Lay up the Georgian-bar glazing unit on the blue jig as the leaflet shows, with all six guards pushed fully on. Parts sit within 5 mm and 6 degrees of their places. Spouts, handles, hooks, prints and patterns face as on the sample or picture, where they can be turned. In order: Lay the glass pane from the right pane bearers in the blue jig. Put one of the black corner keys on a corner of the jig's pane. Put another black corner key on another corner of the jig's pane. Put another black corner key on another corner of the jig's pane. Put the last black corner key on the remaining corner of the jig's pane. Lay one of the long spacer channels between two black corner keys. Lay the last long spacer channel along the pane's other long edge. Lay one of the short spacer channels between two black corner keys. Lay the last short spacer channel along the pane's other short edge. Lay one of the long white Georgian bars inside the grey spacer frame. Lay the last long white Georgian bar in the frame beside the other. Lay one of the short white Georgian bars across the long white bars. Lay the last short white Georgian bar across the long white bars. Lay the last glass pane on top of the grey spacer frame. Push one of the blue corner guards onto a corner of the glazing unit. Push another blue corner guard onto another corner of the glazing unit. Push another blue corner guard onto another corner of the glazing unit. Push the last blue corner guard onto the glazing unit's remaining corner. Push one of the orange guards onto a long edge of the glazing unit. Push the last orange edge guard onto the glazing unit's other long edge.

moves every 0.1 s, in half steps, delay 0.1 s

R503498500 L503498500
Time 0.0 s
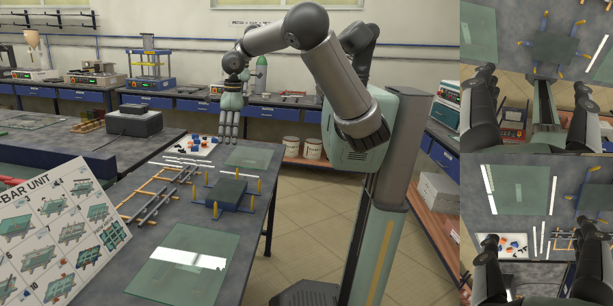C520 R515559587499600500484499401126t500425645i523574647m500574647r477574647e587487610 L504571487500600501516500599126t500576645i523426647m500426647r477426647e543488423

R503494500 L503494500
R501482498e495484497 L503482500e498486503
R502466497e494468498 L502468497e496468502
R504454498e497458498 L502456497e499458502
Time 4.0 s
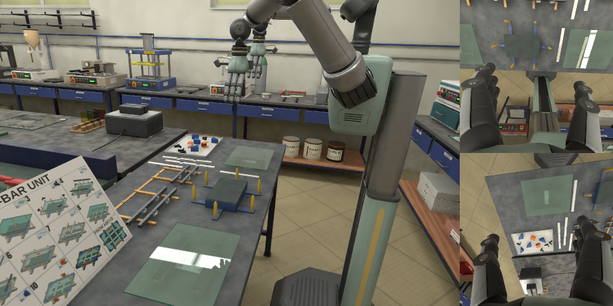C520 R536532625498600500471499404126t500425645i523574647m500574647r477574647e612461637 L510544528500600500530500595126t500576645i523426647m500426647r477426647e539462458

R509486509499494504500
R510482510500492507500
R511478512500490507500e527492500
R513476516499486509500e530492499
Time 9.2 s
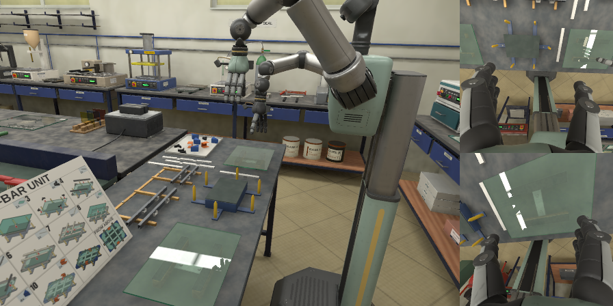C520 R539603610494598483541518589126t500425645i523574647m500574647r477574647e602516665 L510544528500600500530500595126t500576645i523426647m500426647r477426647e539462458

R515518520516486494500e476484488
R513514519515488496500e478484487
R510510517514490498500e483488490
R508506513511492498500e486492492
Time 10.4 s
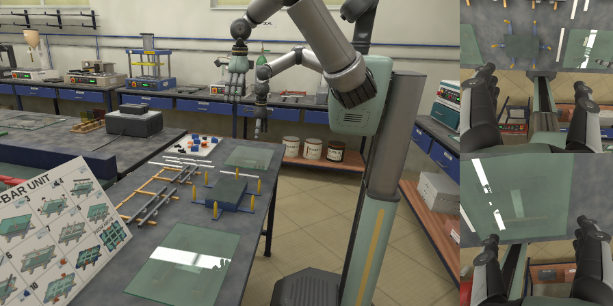C520 R543609618500600500529500596126t500425645i523574647m500574647r477574647e596510661 L510544528500600500530500595126t500576645i523426647m500426647r477426647e539462458

R505502503497500500500t500505500i500495500m500495500r500495500 L505504503t500495500i500505500m500505500r500505500
R509506509494500501500t500508500i500492500m500492500r500492500 L505514511503500500500t500492500i500508500m500508500r500508500
R513514519490500503500t500510500i500490500m500490500r500490500 L504528522t500490500i500510500m500510500r500510500
R519524528487498505500t500510500i500490500m500490500r500490500 L504540532506500499500t500490500i500510500m500510500r500510500
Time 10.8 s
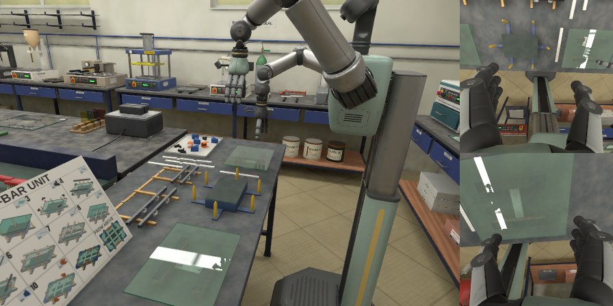C520 R544610620499600496529504596115t500432645i523565647m500565647r477565647e600512663 L510548530500600502530498595116t500568645i523435647m500435647r477435647e537464460

R525534537481498506500t500508500i500490500m500490500r500490500 L507552542507498497500t500492500i500510500m500510500r500510500
R527540541478500507500t500507499i500491499m500491499r500491499 L508560545507498497500t500493500i500509500m500509500r500509500
R524538539481500506500t500506499i500496499m500496499r500496499 L507564546507500500500t500494500i500504500m500504500r500504500
R523538531484498506500t500503500i500500499m500500499r500500499 L507564546508500499500t500497500i500499500m500499500r500499500
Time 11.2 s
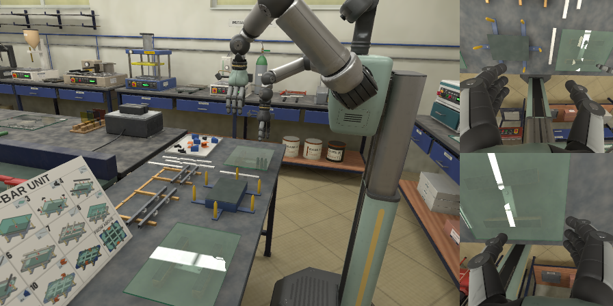C520 R549619629495598481527519594094t500442645i523554646m500554646r477554646e616520669 L511560541501600506530494595096t500559646i523445647m500445647r477445647e530471465

R517532522489500505500t500507502i500494501m500494501r500494501 L506566543508498499500t500498501i500503500m500503500r500503500
R509524511493500503500t500498499i500499500m500499500r500499500 L506566541508498499500t500503500i500500499m500500499r500500499e472534536
R505514503t500501499i500499500m500499500r500499500 L506566541507500497500t500499499i500502500m500502500r500502500e473536538
R503508500t500503499i500499500m500499500r500499500 L507568542507500497500t500498499
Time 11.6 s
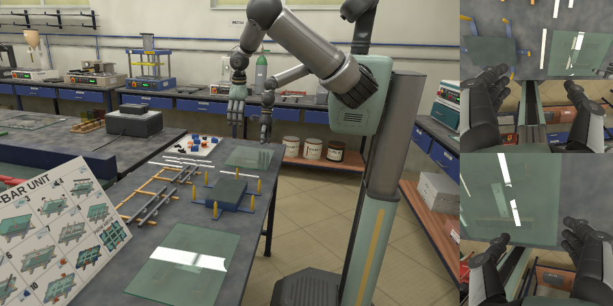C520 R551624632493597475526526593091t500443645i523552647m500552647r477552647e621523670 L512576551503599511529489595095t500559646i523446646m500446646r477446646e523479473

Rt500502500i500501500m500501500r500501500 L506566541508498499500t500487500i500506501m500506501r500507501
Rt500501500 L507566542507498500500t500499500i500501500m500501500r500501500
Ri500501500m500501500r500501500 L507566539507500500500t500499500
L507568539507500497500t500503499
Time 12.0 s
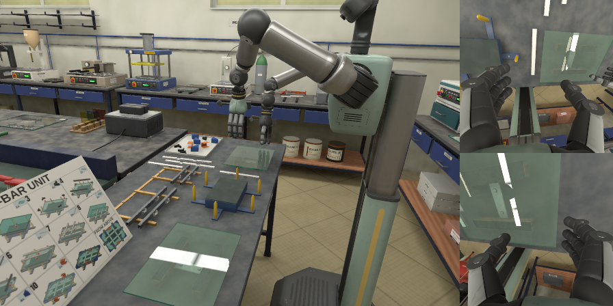C520 R551625632493597475526526593090t500445645i523553647m500553647r477553647e621523670 L513589560504599515528485595087t500553646i523449647m500449647r477449647e519486479

L507568539507498497500
R501498498 L505568538507498500500
L506568536507500500500
L508568537507500497500
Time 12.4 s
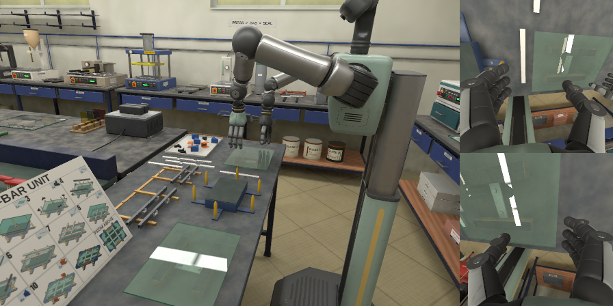C520 R551625632493597475526526593090t500445645i523553647m500553647r477553647e621523670 L513604569505598519527480594090t500555645i523447647m500447647r477448647e516498488

L506566536507498497500
L506566533506498499500e498550538
L506558526504500501500e502542536
L505546518504500501500
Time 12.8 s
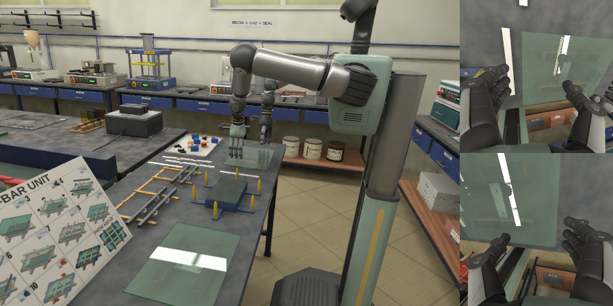C520 R551625633493597475526526593090t500445645i523553647m500553647r477553647e621523670 L514621578507597523526476593090t500555645i523447647m500447647r477448647e515511497

L503528510
L500514503
hold
L502500497
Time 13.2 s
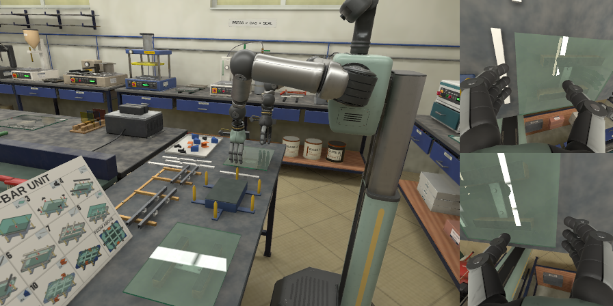C520 R551625632493597475526526593090t500445645i523553647m500553647r477553647e621523670 L514625579507597524526475593090t500555645i523447647m500447647r477448647e515515499

hold
hold
L501498498
hold
R503496495
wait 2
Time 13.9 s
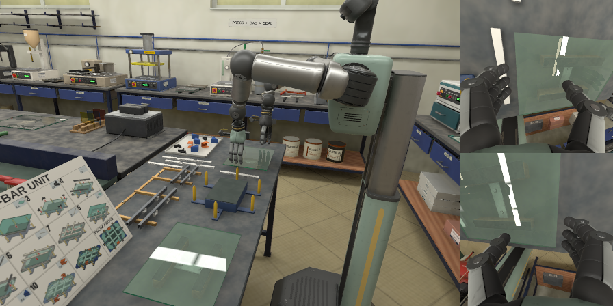C520 R551625632493597475526526593090t500445645i523553647m500553647r477553647e621523670 L514625580507597524526475593090t500555645i523447647m500447647r477448647e515515499

hold
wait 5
L502496497
hold
L502498497
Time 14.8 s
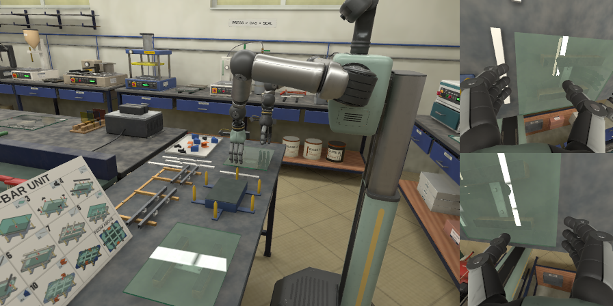C520 R551625632493597475526526593090t500445645i523553647m500553647r477553647e621523670 L514625580507597524526475593090t500555645i523447647m500447647r477448647e515515499

hold
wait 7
R498506499499500502500 L500506500
R496514499 L498516503
R494526498 L497528505502498501500
